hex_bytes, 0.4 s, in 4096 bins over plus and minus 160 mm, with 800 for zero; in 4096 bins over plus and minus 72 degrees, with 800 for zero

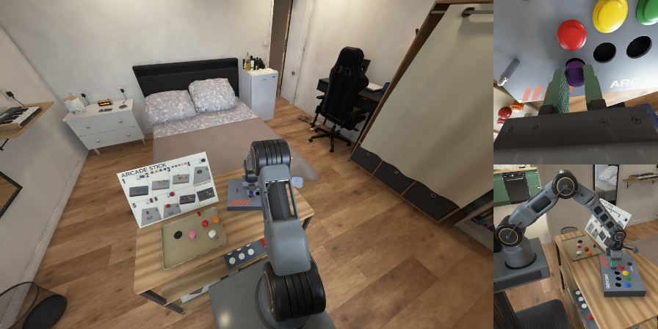R 25 727 577, 0 100 -1, 100 0 3, 23. Base. Camera 817, 0 67 74, 100 0 0

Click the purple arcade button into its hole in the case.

8078018D1800800800FF5800800800
